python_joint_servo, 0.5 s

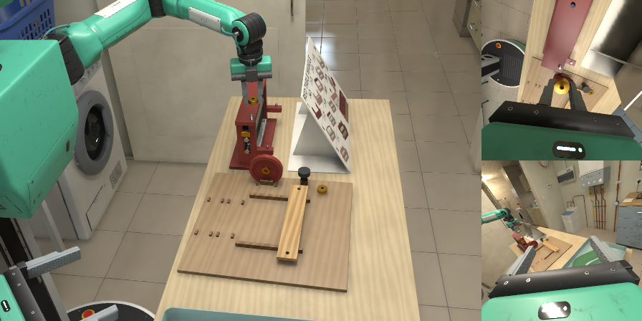R joints -5 47 51 125 -68 75 -20, 429 -426 446, 69 71 -16, 70 -70 -11, 110. L joints 103 69 -103 106 -86 87 137, 541 408 256, 0 0 -100, 99 16 0, 29. Torso joints 709. Base. Camera 737 -846 984, -15 79 -60, 99 14 -7
right.servo_j([-0.087, 0.817, 0.888, 2.189, -1.187, 1.302, -0.348])
right.gripper.move(0.110)
left.servo_j([1.794, 1.196, -1.801, 1.856, -1.503, 1.525, 2.384])
left.gripper.move(0.029)
torso.move(0.709)
base.move(0.000, 0.000, 0.000)

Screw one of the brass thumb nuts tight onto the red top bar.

right.servo_j([-0.087, 0.818, 0.888, 2.189, -1.187, 1.302, -0.347])
left.servo_j([1.771, 1.224, -1.808, 1.873, -1.524, 1.503, 2.470])
left.gripper.move(0.018)
